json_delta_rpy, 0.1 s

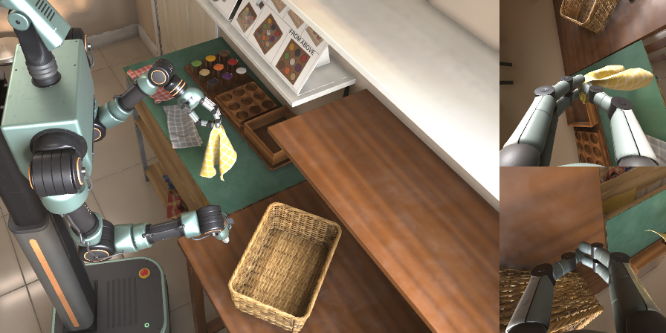R 469 -117 81, 24 43 -87, -10 90 41, 0, tips 0 -6 144, 12 2 146, -12 5 146. L 475 154 288, 65 -38 -66, -72 -1 -70, 0, tips 0 6 146, 12 -5 147, -12 -5 147. Base. Camera 345 -1053 1484, 13 64 -76, 98 -17 3

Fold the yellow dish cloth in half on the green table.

{"left": {"position": {"x": 1.4, "y": -0.3, "z": 0.2}, "rotation": {"roll": -0.8, "pitch": 0.9, "yaw": 0.4}}}
